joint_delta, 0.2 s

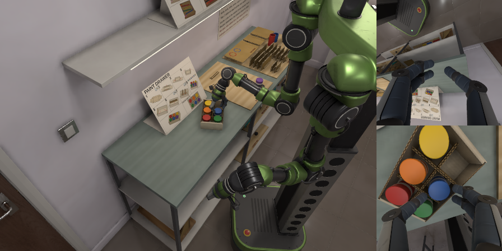R joints 31 -12 115 35 -91 112, 385 -335 943, -4 -3 -100, -74 -67 5, 48, tips 0 -33 145, 12 33 147, -12 32 146. L joints 29 -14 138 16 -85 -166, 395 301 1076, 15 -35 -92, 86 50 -5, 20, tips 0 19 145, 12 -18 147, -12 -18 147. Torso joints 759. Base. Camera 458 840 2062, 6 -67 -74, -100 -7 -2

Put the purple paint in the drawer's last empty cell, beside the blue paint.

R589483536504474496510t500494501i500504500m500505500 L500500501500500500501t500501500i500500501m500500500 B500500500
